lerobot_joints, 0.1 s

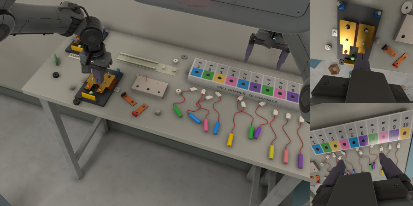R joints -9 2 -14 102 -4 -93 19, 367 -154 185, 0 0 -100, 0 -100 0, 94. L joints -33 34 -2 98 -44 -50 58, 187 371 78, 0 0 -100, 0 -100 0, 0. Torso joints 751. Base. Camera -435 -39 819, 61 20 -77, 33 -94 2
{"right_j1.pos": -8.8, "right_j2.pos": 2.1, "right_j3.pos": -14.5, "right_j4.pos": 102.3, "right_j5.pos": -4.0, "right_j6.pos": -93.2, "right_j7.pos": 18.6, "right_grip.pos": 100, "left_j1.pos": -32.5, "left_j2.pos": 34.0, "left_j3.pos": -2.1, "left_j4.pos": 97.7, "left_j5.pos": -44.3, "left_j6.pos": -50.1, "left_j7.pos": 58.5, "left_grip.pos": 0, "t1.pos": 751.4, "forward.pos": 0.0, "left.pos": 0.0, "turn_left.pos": 0.0}

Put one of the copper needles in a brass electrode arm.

{"right_j1.pos": -8.8, "right_j2.pos": 2.1, "right_j3.pos": -14.5, "right_j4.pos": 102.3, "right_j5.pos": -4.0, "right_j6.pos": -93.2, "right_j7.pos": 18.6, "right_grip.pos": 100, "left_j1.pos": -32.7, "left_j2.pos": 34.1, "left_j3.pos": -2.8, "left_j4.pos": 97.3, "left_j5.pos": -42.4, "left_j6.pos": -49.5, "left_j7.pos": 57.3, "left_grip.pos": 0, "t1.pos": 751.4, "forward.pos": 0.0, "left.pos": 0.2, "turn_left.pos": 0.0}
